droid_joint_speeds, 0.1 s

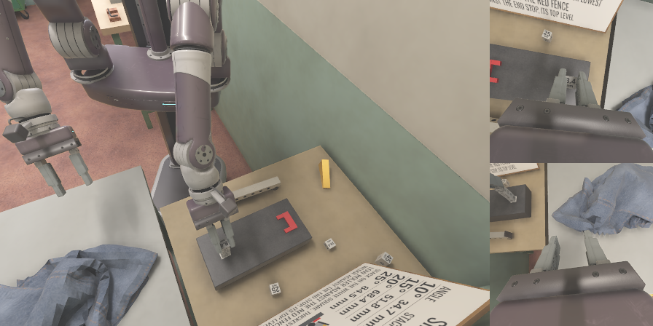R joints -9 4 28 115 110 18 50, 481 -54 205, 55 38 -74, 56 -83 -1, 46. L joints 5 6 65 66 129 -18 70, 560 285 128, 49 28 -82, 49 -87 0, 21. Torso joints 683. Base. Camera 749 323 701, -59 -1 -81, -6 100 4

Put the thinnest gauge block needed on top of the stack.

[0.00, 0.00, 0.00, 0.00, 0.00, 0.00, 0.00, 0.52, 0.00, -0.03, 0.07, -0.03, -0.07, 0.01, 0.07, 0.51, 0.000, 0.000, 0.000, 0.00]
